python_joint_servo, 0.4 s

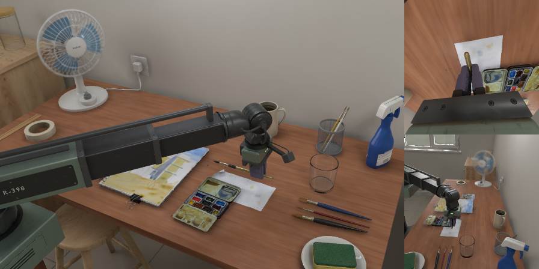R joints 42 154 154 -2 -89 -131, 579 -477 71, 0 -4 -100, -100 2 0, 7. Torso joints 534. Camera -287 -833 839, 71 44 -56, 49 -87 -6
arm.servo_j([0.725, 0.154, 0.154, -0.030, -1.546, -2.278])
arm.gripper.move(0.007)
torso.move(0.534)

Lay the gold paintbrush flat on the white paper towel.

arm.gripper.move(0.005)
torso.move(0.486)
